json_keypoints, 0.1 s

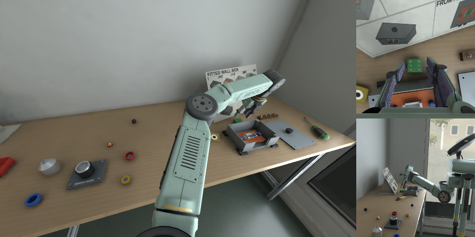R 705 -533 74, 36 -5 -93, -15 -99 0, 52. Base. Head -16 37. Camera 240 -23 490, 77 -21 -61, -27 -96 0
{"arm": {"points": [662.4, -526.2, 186.1, 710.7, -497.0, 74.2, 700.1, -568.3, 74.3]}, "base": [0.0, 0.0, 0.000], "head": [-0.272, 0.652]}

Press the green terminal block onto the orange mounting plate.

{"arm": {"points": [661.6, -525.7, 178.7, 710.4, -496.0, 67.2, 701.0, -567.4, 67.3]}, "base": [0.0, 0.0, -0.001], "head": [-0.271, 0.652]}
